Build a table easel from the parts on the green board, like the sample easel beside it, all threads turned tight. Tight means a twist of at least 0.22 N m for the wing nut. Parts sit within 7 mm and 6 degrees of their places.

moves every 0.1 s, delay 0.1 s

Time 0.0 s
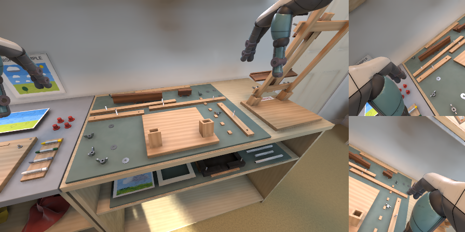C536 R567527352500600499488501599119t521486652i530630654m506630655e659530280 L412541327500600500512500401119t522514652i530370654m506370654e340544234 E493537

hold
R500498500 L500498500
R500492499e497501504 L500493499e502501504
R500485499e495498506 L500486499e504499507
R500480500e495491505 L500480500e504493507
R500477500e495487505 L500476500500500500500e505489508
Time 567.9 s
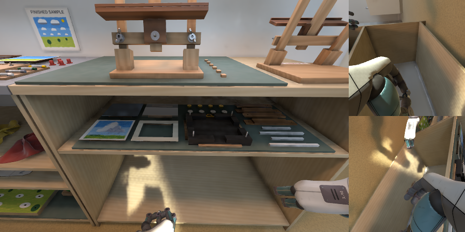C530 R601602307543578545410530533078t521509653i534607655m509607654e668491206 L491655321489544589401506485003t524460633i527428636m509445581e375629209 E500530

L501476477511508504500
L500479484509506502500
L500483489506504501500
L500491495503502501500
hold
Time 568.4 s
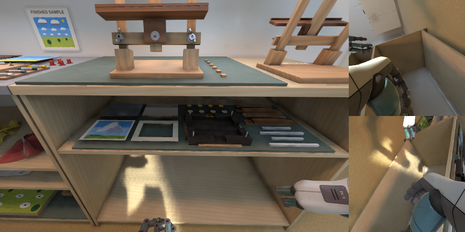C530 R601602307543578545410530533078t521509653i534607655m509607654e668491206 L492642310500527596400502499003t524460633i527428636m509445581e368623201 E500530

hold
hold
L500500500
R500499499 L500499500
R500496499e498493500 L500496500e500498499
R500492500e497487501 L500492500e501495497
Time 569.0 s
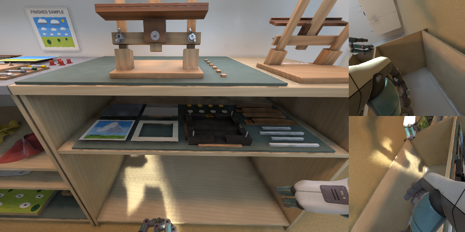C530 R601602307543578545410530533078t521509653i534607655m509607654e668490206 L492641310500526596400501500003t524460633i527428636m509445581e367622201 E500530

R500489500e496484501 L500489500e501493497
R500486500e496482500 L500486500e501491498
R500483500e496479499 L500482500e501487498
R500478500e496475498 L500478500e501483498
R500475499e496473497 L500475500501500500500e500481499
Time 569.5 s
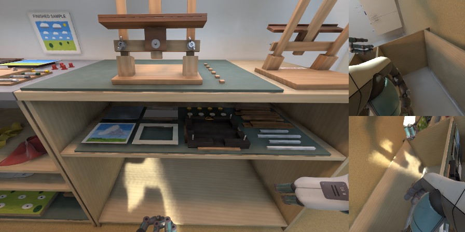C530 R601599308543578545410530533078t521509653i534607655m509607654e666485208 L492639311500526596400501499003t524460633i527428636m509445581e368623201 E500530

R500473500501500500500e495470497 L500472500e499480501
R500475500e496473497 L500474500e500480500
R500476500e498476498 L500476500e501480499
R500478500e500479499 L500478500e501479498
R500479500e501481499 L500479500e501478498
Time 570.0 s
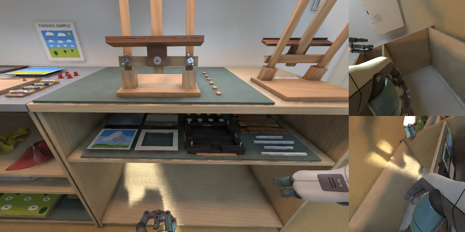C530 R601597311543578546410530533078t521509653i534607655m509607654e664484210 L492637315500525597400501500003t524460633i527428636m509445581e368625205 E500530

R500479500e502482499 L500479500e501478497
R500478500e502481499 L500479500e502478497
R500477500e502480499 L500478501e501477498
R500477500e501480499 L500477501e501477498
R500479500e502482499 L500478500e501477497
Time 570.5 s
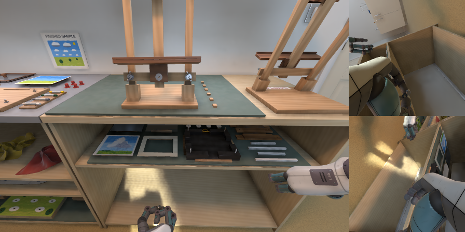C530 R601599316543578546410530533078t521509653i534607655m509607654e665487214 L492639319500525597400501499003t524460633i527428636m509445581e369626208 E500530

R500479500e502481499 L500478500e501477497
R500479500e502482499 L500479500e501477497
R500478501e501480499 L500478500e501477498
R500479501e501481499 L500479500e501477498
R500480500e501481499 L500479500e501477498
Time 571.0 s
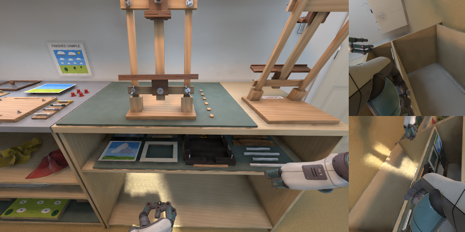C530 R601601321543578546410530533078t521509653i534607655m509607654e666490218 L492640324500525597400501500003t524460633i527428636m509445581e370628211 E500530

R500480500e502482499 L500480500e501478498
R500480500e501482499 L500481500e501478498
R500479500e500480499 L500479500e500478499
R500479500e500479499 L500479500e500478499
R500479500e500480499 L500479500e501478498
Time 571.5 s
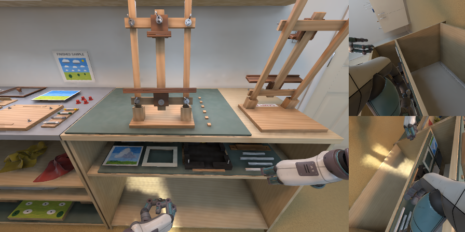C530 R601603325543578546410530533078t521509653i534607655m509607654e666492222 L492643328500525597400501500003t524460633i527428636m509445581e371628215 E500530

R500479500e500479499 L500479501e501478498
R500480500e500480500 L500479501e501478499
R500480500e499479500 L500479500e500478499
R500478501e499478499 L500479500e500478499
R500477501e498477499 L500478500e500478499
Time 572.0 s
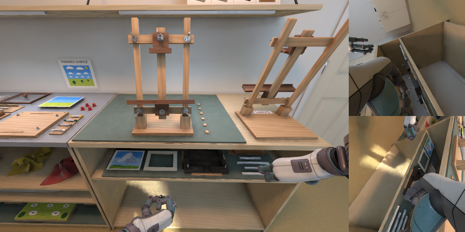C530 R601604328543578546410530533078t521509653i534607655m509607654e666495225 L492644332500525597400501500003t524460633i527428636m509445581e371630217 E500530

R500479500e498477500 L500478500e500478499
R500480500e499478500 L500479500e500479499
R500480500e499478500 L500480500e500479499
R500478500e498477499 L500479500e500479500
R500478500e498476499 L500478500e499479500
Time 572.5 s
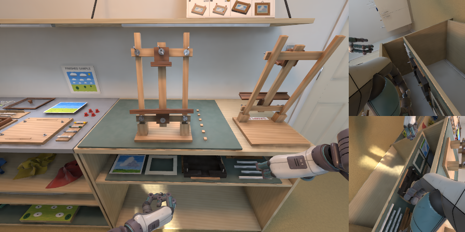C530 R601605332543578546410530533078t521509653i534607655m509607654e665495228 L492645335500525597400501500003t524460633i527428636m509445581e371631220 E500530

R500479500e498477499 L500478500e500479500
R500479500e498477500 L500478500e500479500
R500479500e498477500 L500479500e500479500
R500478500e498476500 L500479500e500479500
R500479500e498477500 L500479500e500479499
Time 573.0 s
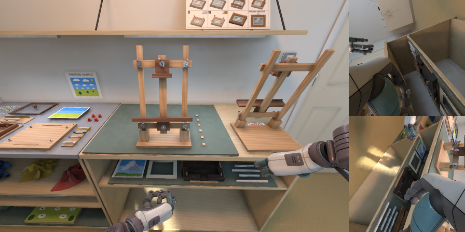C530 R601605335543578546410530533078t521509653i534607655m509607654e664492231 L492645338500525597400501500003t524460633i527428636m509445581e371630223 E500530

R500481500e499479501 L500481500e501480498
R500484500e500482502 L500484500e502481497
R500488500e500485502 L500488500e501484497
R500492500e499489501 L500492500e501489498
R500495500e499493501 L500495499e500494499
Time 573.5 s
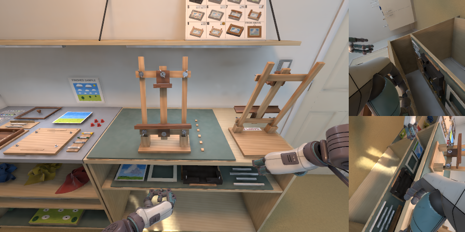C530 R601608337543578546410530533078t521509653i534607655m509607654e664494234 L492647340500526597400501500003t524460633i527428636m509445581e372632224 E500530

Re499496500 Le500498499
hold
hold
L500489507500501499500
R500499500499500500500 L500479514501503499500
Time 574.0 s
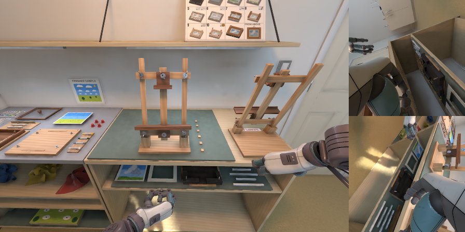C530 R601608338543578546410530533078t521509653i534607655m509607654e664494235 L492647340500526597400501500003t525460633i527428636m509445581e372632224 E500530

L500469520501504499500
L500464523501504499500
L501460525502503499500
L502460526501503499500
L501461526
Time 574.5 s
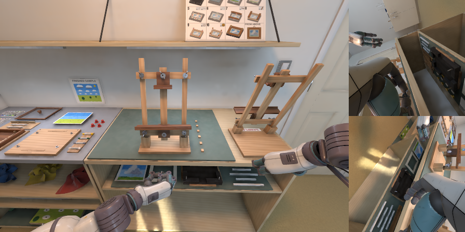C530 R601608337543578545410530533078t521509653i534607655m509607654e663492235 L493630352506523597400503506003t525460633i527428636m509445581e367623240 E500530

L501461528500500500500
L501462529499499500500
L501463530499498501500
L501466532498497501500
L501470533498496501500
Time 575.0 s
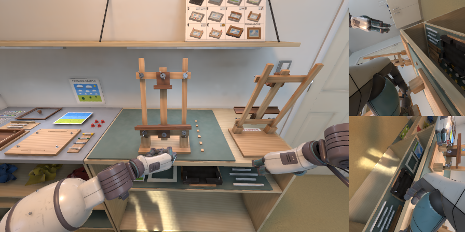C530 R601608337543578545410530533078t521509653i534607655m509607654e663492236 L493610367505524597400502504003t525460633i527428636m509445581e366610259 E500530

L500481529498496501500
L500493522
L500499512
L500499504
hold
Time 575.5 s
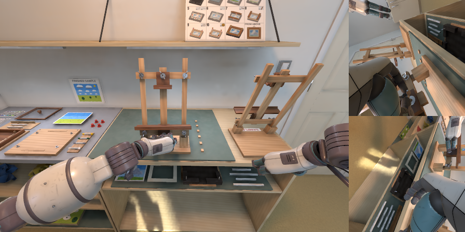C530 R601608337543579545410530533078t521509653i534607655m509607654e663492235 L493604379500527596400501500003t525460633i527428636m509445581e370605271 E500530

hold
L500501506500499501500
L500502512
L501502509
L500501503501500500500
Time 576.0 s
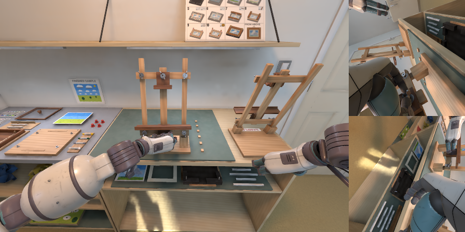C530 R601608337543579545410530533078t521509653i534607655m509607654e663492235 L493604382499526596400500499003t525460633i527428636m509445581e372605273 E500530

hold
hold
L500499500
hold
L500500501
L500500501499500499500
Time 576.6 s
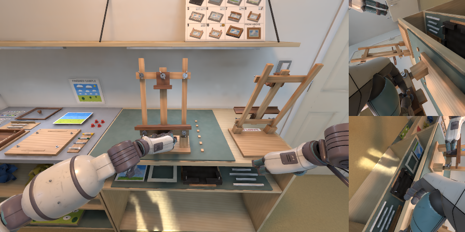C530 R601608337543579545410530533078t521509653i534607655m509607654e663492235 L493604382499526597400500499003t525460633i527428636m509445581e372606272 E500530

L501500501
L501500502
hold
L500501501
hold
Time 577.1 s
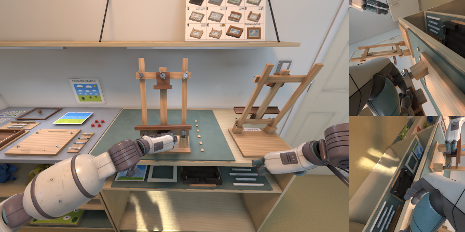C530 R601608337543579545410530533078t521509653i534607655m509607654e663492235 L493604383500526596400501499003t525460633i527428636m509445581e372606273 E500530

L499501500
L499500501
L499499501
L500498501i500504498
L501499501
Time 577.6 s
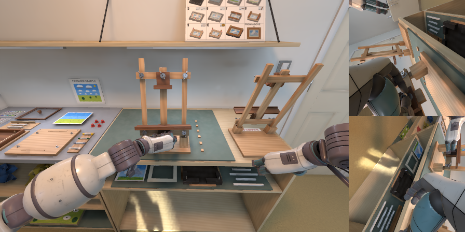C530 R601608337543579545410530533078t521509653i534607655m509607654e663492235 L493604383500526596400501499002t525459633i527429635m509445581e372606273 E500530

hold
L501502500
L500502500
hold
L499500502
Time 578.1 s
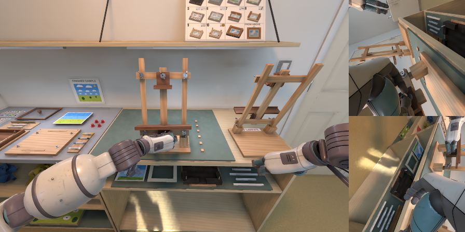C530 R601608337543579545410530533078t521509653i534607655m509607654e663492235 L493605383500526596400501499002t525459633i527429635m509445581e372606273 E500530

hold
hold
hold
L500500502
hold
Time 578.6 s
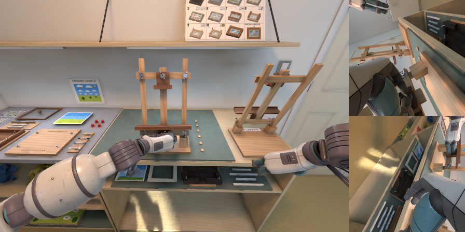C530 R601608337543578545410530533078t521509653i534607655m509607654e663492236 L493604383500526596400501499002t525459633i527429635m509445581e372606273 E500530

hold
hold
L499501499
L498501495
L496505491
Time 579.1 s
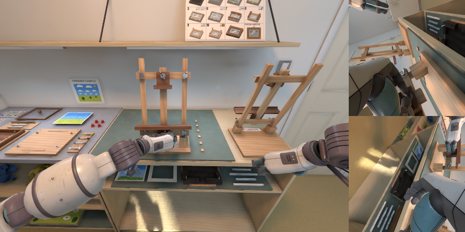C530 R601608337543579545410530533078t521509653i534607655m509607654e663492235 L493604383500526596400501499002t525459633i527429635m509445581e372606273 E500530

L491509487
L482515485
L473520485
L463522485
L457519487499500500500
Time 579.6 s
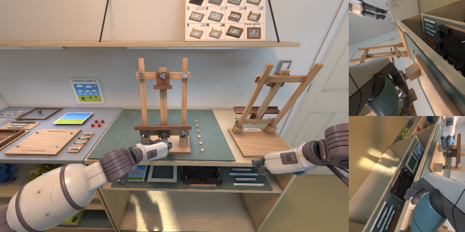C530 R601608337542579545410530533078t521509653i534607655m509607654e663492235 L484612376500527596400501499002t525459633i527429635m509445581e363605259 E500530

L457513491495499500500
L461508496489499499500
L466504500484498499500
L470503503482498499500
L473501504481498499500
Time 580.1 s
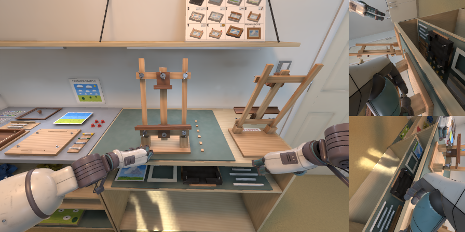C530 R601608338543578545410530533078t521509653i534607655m509607654e663492236 L463618373498542591400502497002t525459633i527429635m509445581e349586253 E500530

L473500505481498498500
L474500507481498498500
L476500508481498498500
L477499509481498499500
L478499510481498499500
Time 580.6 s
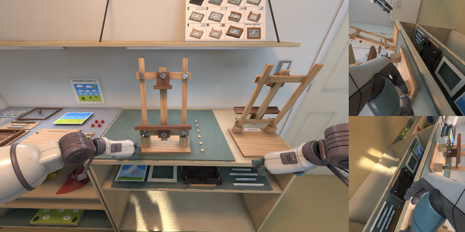C530 R601608337543578545410530533078t521509653i534607655m509607654e663492236 L450619375497567574400503493002t525459633i527429635m509445581e346572256 E500530

L479500511481498498500
L479500513481498498500e506492516
L479500514481498498500
L480500516481498499500
L481502517481498499500
